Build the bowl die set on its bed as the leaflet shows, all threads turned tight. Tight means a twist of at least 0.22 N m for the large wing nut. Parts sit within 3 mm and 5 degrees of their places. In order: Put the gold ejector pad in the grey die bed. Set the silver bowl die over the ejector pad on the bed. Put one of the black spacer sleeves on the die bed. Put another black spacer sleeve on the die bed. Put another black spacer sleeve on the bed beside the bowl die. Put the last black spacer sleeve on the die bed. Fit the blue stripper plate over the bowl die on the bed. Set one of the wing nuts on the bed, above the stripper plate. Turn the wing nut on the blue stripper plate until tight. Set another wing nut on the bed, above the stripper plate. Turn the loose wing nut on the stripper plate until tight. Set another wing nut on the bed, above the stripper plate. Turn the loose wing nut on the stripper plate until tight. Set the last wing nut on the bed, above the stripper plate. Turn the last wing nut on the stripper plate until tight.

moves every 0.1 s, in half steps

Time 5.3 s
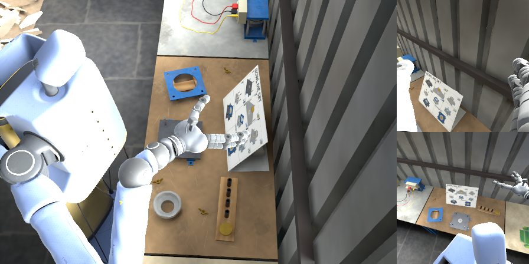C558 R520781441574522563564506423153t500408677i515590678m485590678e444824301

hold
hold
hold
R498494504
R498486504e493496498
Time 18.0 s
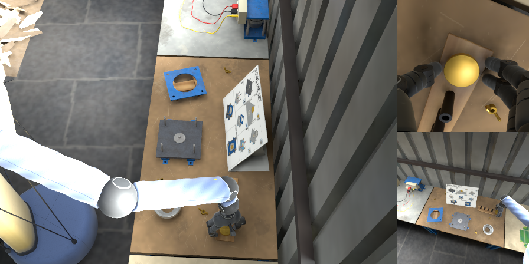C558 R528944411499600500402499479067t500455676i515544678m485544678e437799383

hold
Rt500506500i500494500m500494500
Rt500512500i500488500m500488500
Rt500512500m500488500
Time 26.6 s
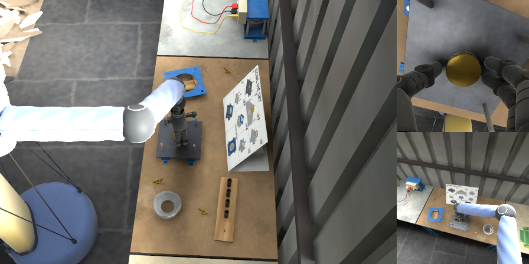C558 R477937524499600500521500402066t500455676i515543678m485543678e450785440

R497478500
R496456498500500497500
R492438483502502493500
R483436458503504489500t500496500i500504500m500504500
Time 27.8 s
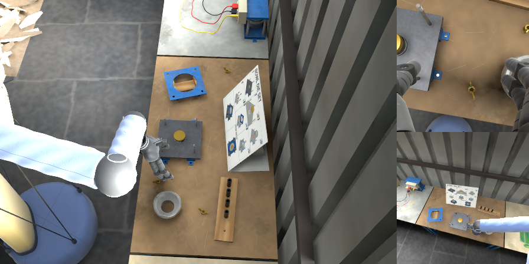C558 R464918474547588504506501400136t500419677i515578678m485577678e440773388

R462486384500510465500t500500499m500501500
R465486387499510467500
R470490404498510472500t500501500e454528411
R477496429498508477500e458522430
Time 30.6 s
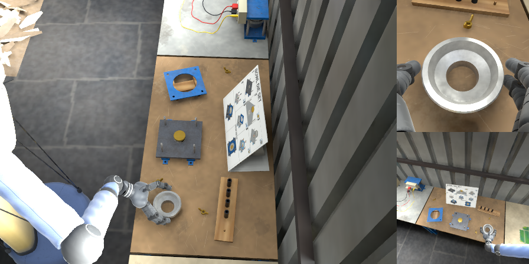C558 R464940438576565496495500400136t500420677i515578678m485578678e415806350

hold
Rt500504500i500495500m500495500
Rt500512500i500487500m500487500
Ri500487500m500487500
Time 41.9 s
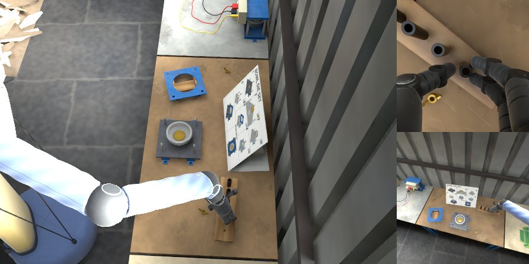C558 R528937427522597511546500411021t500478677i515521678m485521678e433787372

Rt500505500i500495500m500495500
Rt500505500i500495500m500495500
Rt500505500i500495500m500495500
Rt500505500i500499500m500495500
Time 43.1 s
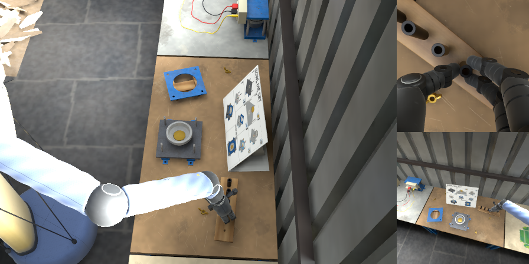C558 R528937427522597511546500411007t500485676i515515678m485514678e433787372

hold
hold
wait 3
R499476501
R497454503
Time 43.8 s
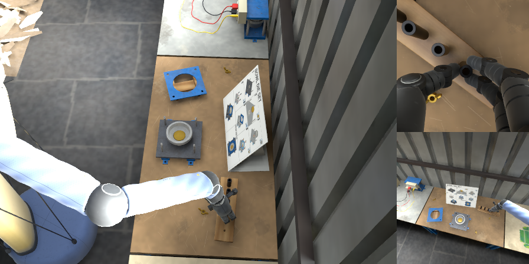C558 R528937427521597511546500411007t500485676i515515678m485514678e433786372

R490432510500502500500
R477424522t500507497i500493497m500495498
R458434546499504501500t500508497i500492497m500494498
R440452568499506501500t500509497i500491497m500493498
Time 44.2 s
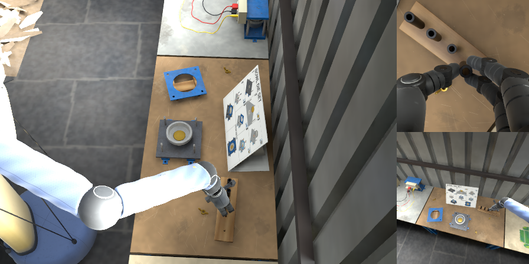C558 R526924430522597511545500411007t500485676i515515678m485514678e430779367

R430470583499506501500e501504501
R424476586499508501500
R423480584499508501500t500509496
R424480586499508501500
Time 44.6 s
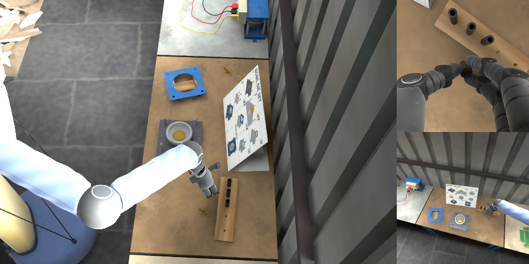C558 R511918447522597508540499408007t500485677i515515678m485513678e431778368

R424480586500508503500
R423480584500508503500
R423482581499508501500e523492544
R423480587499506501500
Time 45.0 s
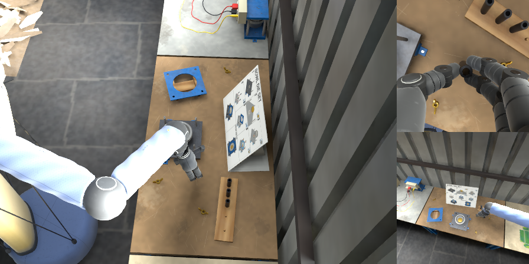C558 R493914466522597506534498406006t500485676i515515678m485513678e434777375

R424478586497506503500
R423478584498508504500
R423482584499508501500
R424482583499508501500e526492569
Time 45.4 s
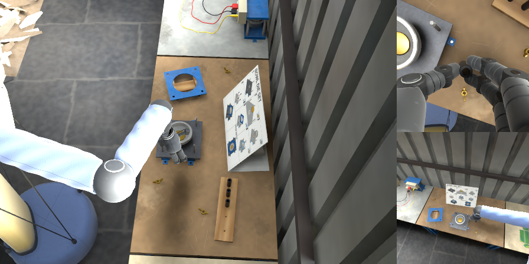C558 R477910484521598503528497404006t500485676i515515678m485513678e440775387

R424480583499508501500
R424480586499508501500
R427490577497506503500
R439500566500506503500
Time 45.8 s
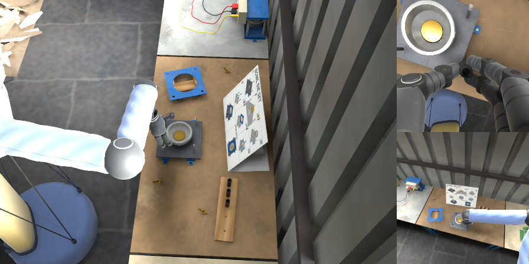C558 R462907501521598501523496403006t500485676i515515678m485513678e445774404

R459516541
R481526518500502500500
R493518504e504510516
Re501502504
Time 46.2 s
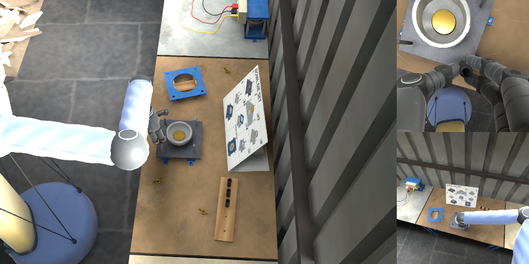C558 R456912507520598500521496402006t500485676i515515678m485513678e447777412

R499496501
hold
hold
hold
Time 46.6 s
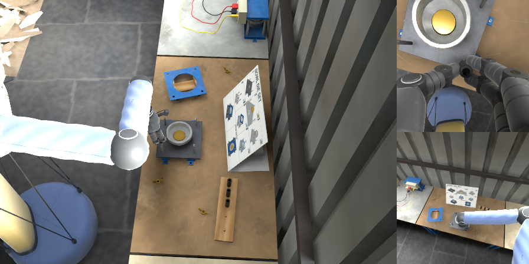C558 R456912507520598501521496402006t500485676i515515678m485513678e447777411

R496500498
R496504496
R496506496
R497504500
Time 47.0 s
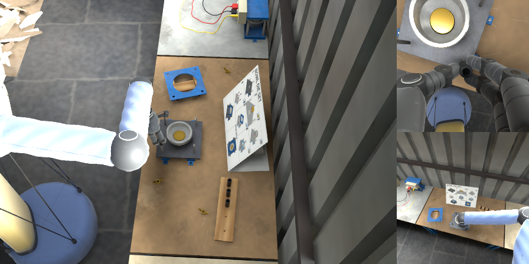C558 R456913506520598501521496402006t500485676i515515678m485513678e447778411

R499510501
R499514501
R496510501
hold
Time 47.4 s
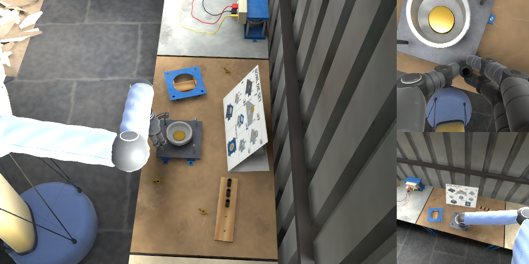C558 R456916506520598501521496402006t500485676i515515678m485513678e447779411

hold
R497496500
R497500500
R497516500
R497534500
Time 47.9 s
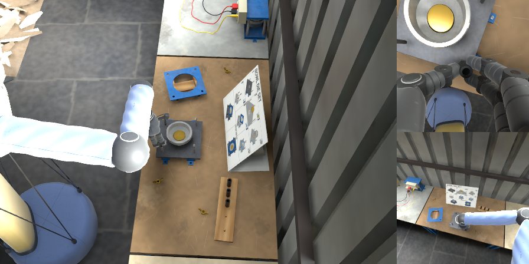C558 R456918506520598501521496402006t500485676i515515678m485513678e447781411

R499544501
R497544503
R496544501
R496540501e500526511
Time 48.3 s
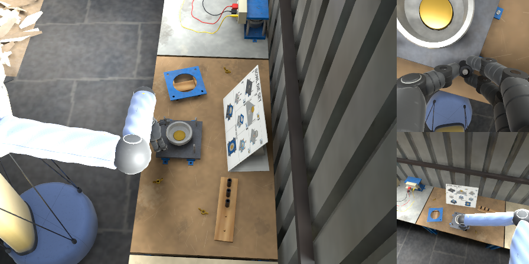C558 R456929506520598500521496402006t500485676i515514678m485513678e447787413

R496528501
R497514500
R497504500500500500500
hold
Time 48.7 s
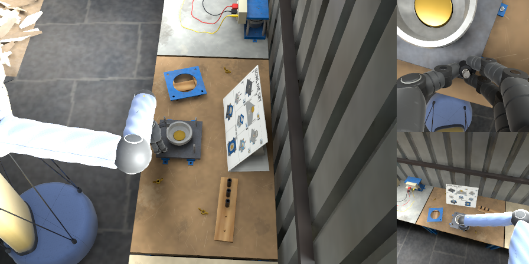C558 R456932506520598500521496402006t500485676i515514678m485513678e448790414

hold
Rt500506498i500494497m500496498
Rt500502499i500498499m500498499
Rt500499500i500501500m500501500
Rt500498500i500502500m500502500
Rt500497500i500503500m500504500
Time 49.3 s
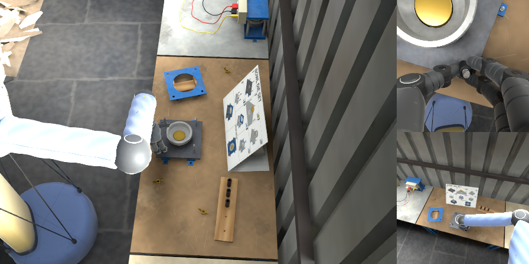C558 R456932506520598500521496402009t500483677i515516678m485514678e448790415

Rt500496500i500504500m500505500
Rt500489500i500511500m500512500
Rt500491500i500509500m500510500
Rt500494500i500506500m500507500
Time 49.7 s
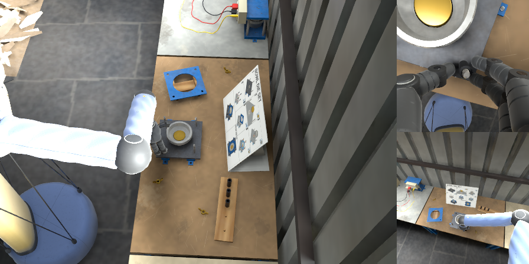C558 R456933506520598500521496402024t500476677i515523678m485522678e448790415

hold
hold
hold
R497478500
R499456499
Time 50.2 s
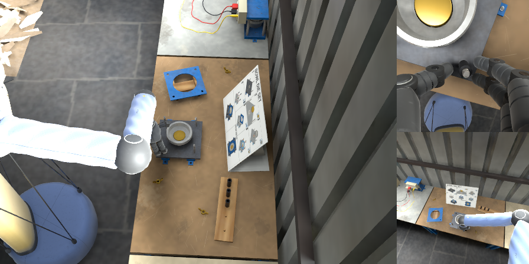C558 R456931506520598500521496402031t500473677i515526678m485526678e448789414

R506436495500504500500
R515428486500510500500
R535430470500518500500
R554446455500528500500
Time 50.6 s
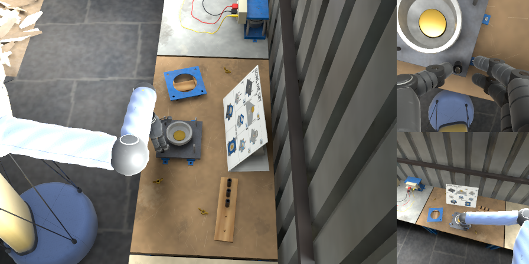C558 R459919504520598500516497401031t500473677i515526678m485526678e446781408

R572470437500536500500e489480456
R583490427500542497500
R588500425500546497500
R590504423500546497500
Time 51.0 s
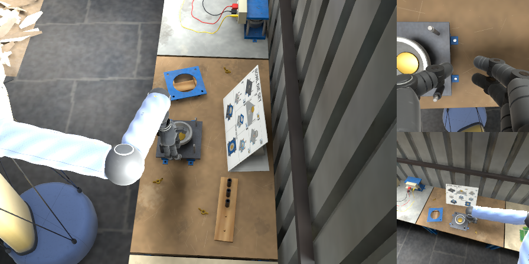C558 R478914488520598494484497401031t500473677i515526678m485526678e444779399

R587504423500546497500
R587504423500546497500e495510483
R587504423500546497500
R587502423499544496500
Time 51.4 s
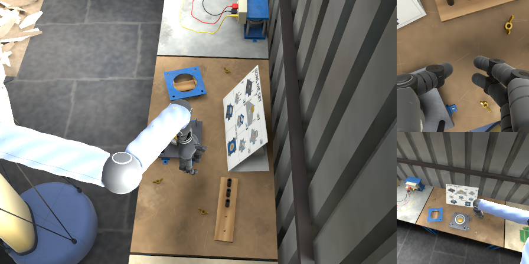C558 R498916471517598488451498413031t500473677i515526678m485526678e442781394

R587504423499544496500
R588504425499546496500
R588502425499546496500
R586504425499544496500e509522527
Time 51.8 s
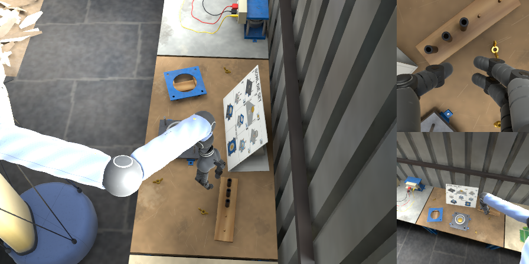C558 R517917454514597482425499434031t500473677i515526678m485526678e443785394

R575512431499538496500
R562518447499532496500
R535528470497518497500
R512528489497508497500
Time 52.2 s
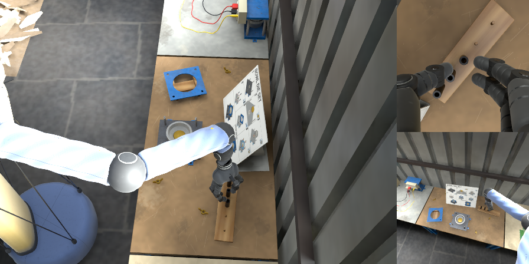C558 R531922442510597479411499454031t500473677i515526678m485526678e444790400

R499516499
hold
hold
hold
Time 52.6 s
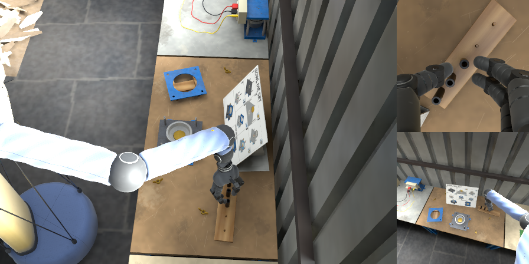C558 R531925441511597478411500454031t500473677i515526678m485526678e444791400

R497498503
hold
R497498503
R497496506
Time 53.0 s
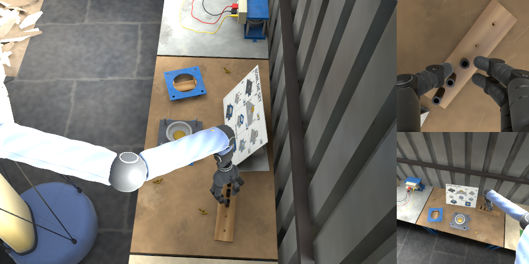C558 R531925442511597478411500454031t500473677i515526678m485526678e444791401

hold
hold
R497496500
hold
R497506497
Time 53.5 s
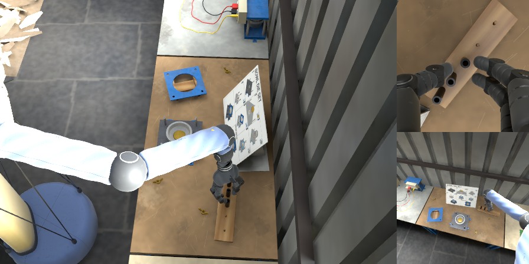C558 R531925442511597478411500454031t500473677i515526678m485526678e444791401

R499524496
R500536494
R500538494
R499536496
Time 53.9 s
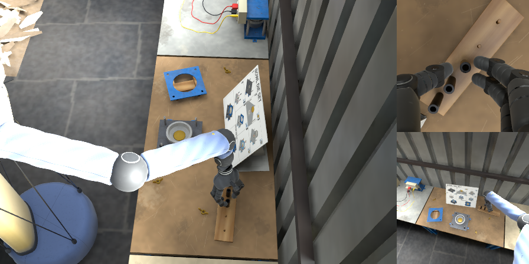C558 R532931441511597478411499454031t500473677i515526678m485526678e445796403

R499530499
R494520500
R496508501
hold
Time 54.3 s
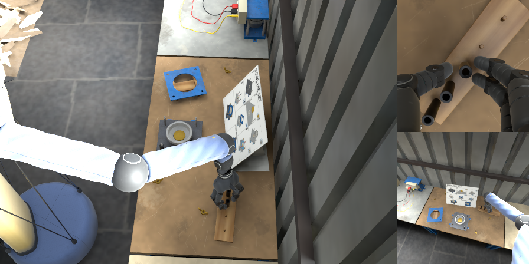C558 R532938440511597478411500454031t500473677i515526678m485526678e445799404

hold
Rt500505500i500495500m500495500
hold
Rt500505500i500495500
Rt500505500i500495500m500495500
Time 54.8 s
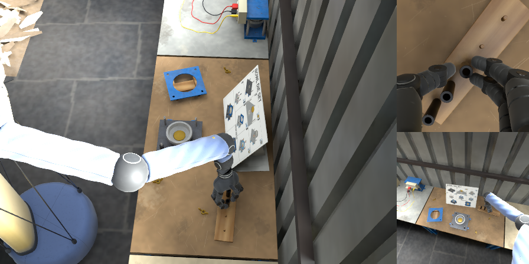C558 R532938441511597478411500454022t500477677i515522678m485522678e445799404

Rt500505500i500495500m500495500
Rt500505500i500495500m500495500
Rt500505500i500495500m500495500
Rt500505500i500495500m500495500
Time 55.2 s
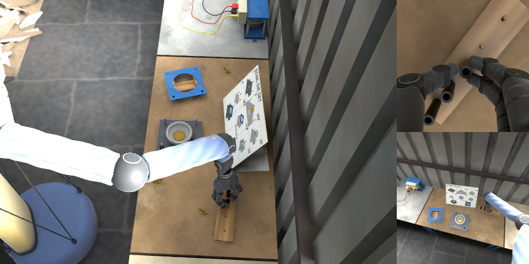C558 R532938441511597478411500454011t500483677i515517678m485517678e445799404

Rt500505500i500499500m500495500
Rt500502499i500497499m500498499
Rt500505497i500494497m500496498
Rt500509495i500491496m500493496
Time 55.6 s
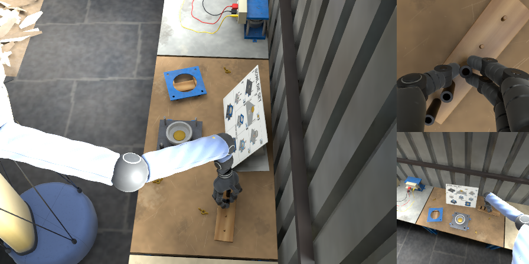C558 R532938441511597478411500454008t500485677i515515678m485515678e445799404

Ri500492497m500493497
Rt500509496
hold
Rm500493498
hold
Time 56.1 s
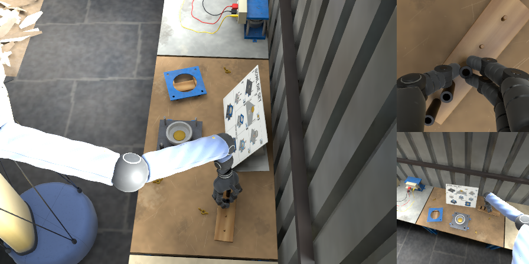C558 R532938441511597478411500454007t500486676i515515678m485515678e445799404

hold
R497494500
R497492500
hold
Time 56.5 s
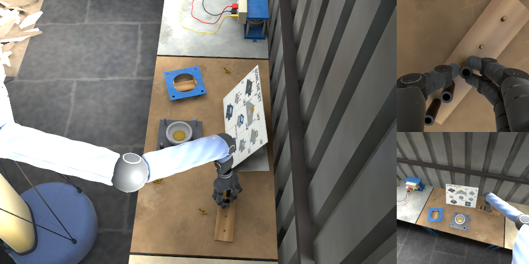C558 R532937440511597478411500454007t500486676i515515678m485515678e445799404

hold
hold
R497474500
R496450501
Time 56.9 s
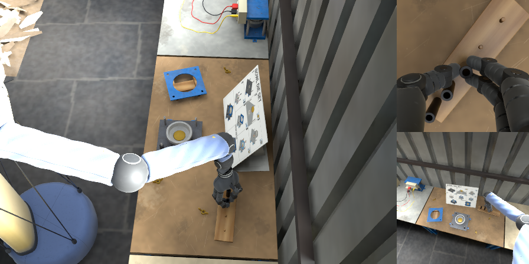C558 R532936440511597478411500454007t500486676i515515678m485515678e444798403

R490428512500496500500
R481422526501490501500e503456494
R467430556501482501500
R451448579500474503500
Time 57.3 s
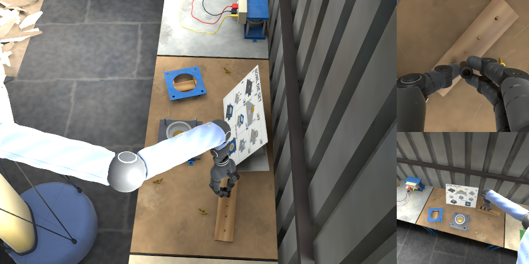C558 R529921446513597480415500448007t500486676i515515678m485514678e444788399

R442466593498468504500
R442470599500466503500
R442474599500466503500
R442472599500466503500e510484534
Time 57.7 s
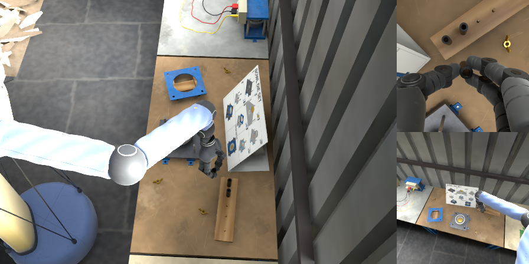C558 R515914469516597483432499426007t500486676i515515678m485514678e445783402

R439470599500466506500e510482540
R439472599500466506500e510486543
R441472600500466503500e509486547
R442474599500466503500e510486551
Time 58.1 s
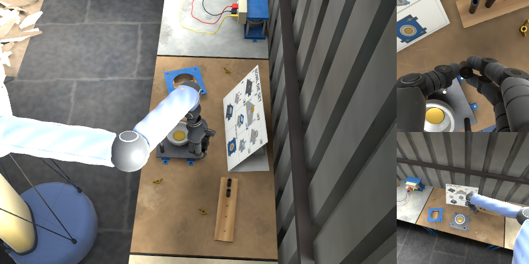C558 R505910488517598487450497413007t500486676i515515678m485514678e447778411

R444480592500468503500
R452486581500474503500
R465514553500482503500
R484524526
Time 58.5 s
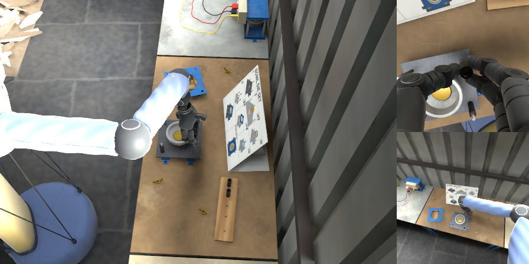C558 R495910504518598490469496405007t500486676i515515678m485514678e449777420

R496518504501498501500
R497504500
hold
hold
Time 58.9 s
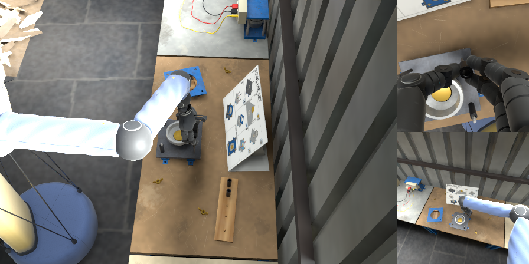C558 R494912505517598490470496405007t500486676i515515678m485514678e449779421

R497502503
R497510503
R497518503
R497518500
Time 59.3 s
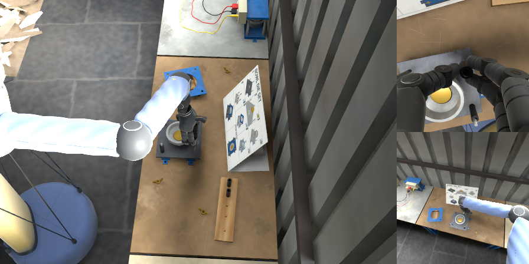C558 R494915505517598490470496405007t500486676i515515678m485514678e449781421

R497510500
hold
hold
R496516501
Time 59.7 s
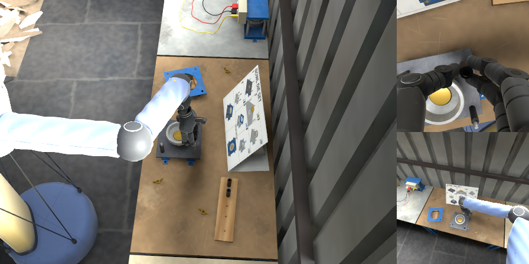C558 R495916505517598491470496405007t500486676i515515678m485514678e449782421

R496536501
R496546501t500508497i500492497m500492496
R499544501
R497544500
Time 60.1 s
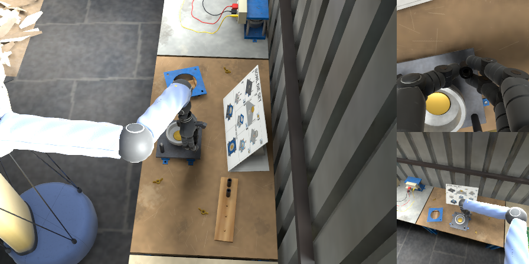C558 R494927505517598490470496405006t500486676i515515678m485514677e449788423

R497540500e501526518
R497526500
R496514501
hold
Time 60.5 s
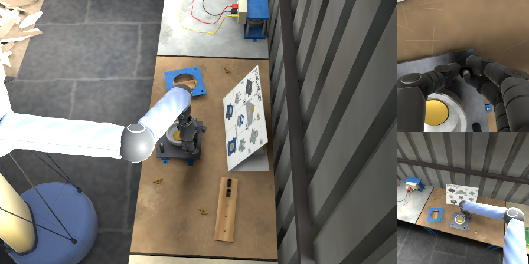C558 R494933505517598490470496405006t500486676i515514678m485514677e449791425

hold
hold
Rt500504499i500496499m500497499
Rt500501500i500499500m500499500
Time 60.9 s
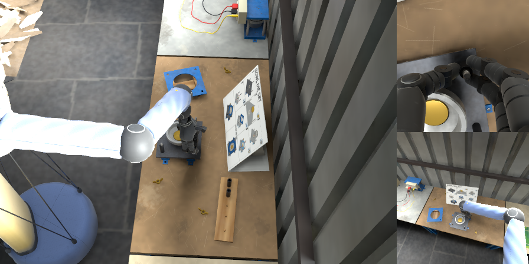C558 R494932505517598491470496405007t500485676i515515678m485514677e449791425

Rt500499500i500502500m500502500
Rt500497500i500503500m500503500
Rt500496499i500504499m500504499
Rt500491500i500508500m500508500
